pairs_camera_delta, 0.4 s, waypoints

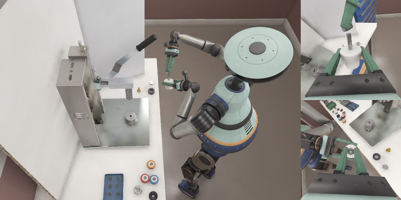R 114 -190 1684, -19 98 7, -76 -19 62, 20. L 115 -121 1727, -65 -20 74, 76 -31 58, 60. Camera 2372, 2 -58 -81

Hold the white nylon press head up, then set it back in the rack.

R: position x=-2 y=+11 z=+3 rotation rx=+0.0 ry=+0.0 rz=+0.1 grip=-20 | L: position x=+0 y=+0 z=+0 grip=-10
